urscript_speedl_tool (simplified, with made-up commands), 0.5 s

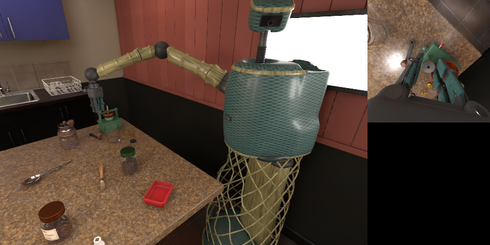R -579 467 1252, 0 100 -1, 45 1 89, 34. Base. Camera 637, 0 41 91, 100 0 0

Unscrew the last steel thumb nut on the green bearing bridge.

speedl(in_tool([0.000, -0.001, 0.000, 0.00, 0.00, 1.19]), a=5)
rq_move(255)
set_base([0.000, 0.000, 0.000])
